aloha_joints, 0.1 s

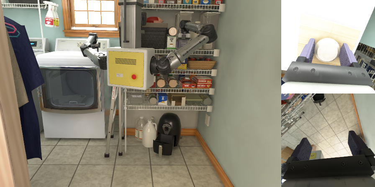R joints 148 48 -122 100 -52 99 -136, 441 -292 1117, 0 0 -100, 0 -100 0, 94. L joints 106 60 -81 45 -105 88 9, 588 695 1018, 37 18 -91, 46 -89 1, 63. Torso joints 218. Base. Camera -1324 -584 1201, 90 34 -28, 36 -93 2
[1.857, 1.053, -1.419, 0.780, -1.829, 1.535, 0.164, 0.67, 2.590, 0.841, -2.121, 1.742, -0.912, 1.736, -2.371, 1.00, 0.218, 0.000, 0.000, 0.000]

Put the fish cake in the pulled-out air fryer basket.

[1.877, 1.036, -1.419, 0.750, -1.836, 1.549, 0.149, 0.56, 2.589, 0.841, -2.121, 1.742, -0.912, 1.736, -2.371, 1.00, 0.218, 0.000, 0.000, 0.000]
